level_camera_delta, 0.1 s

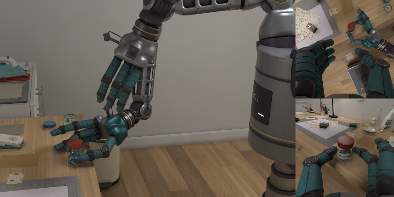R -251 751 1452, -68 24 -69, -72 -9 68, 57, tips 0 -44 232, 37 125 232, 0 41 234, -37 125 232. L -97 493 1377, -39 92 1, 20 7 98, 80, tips 0 55 232, 37 -53 235, 0 -53 235, -37 -53 235. Camera 796, 1 34 94, 100 -2 0

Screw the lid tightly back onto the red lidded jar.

R500500500500500500487t500499500i500500499m500499500r500501499 L500500500500500500501t500500500i500500500m500500500r500501500
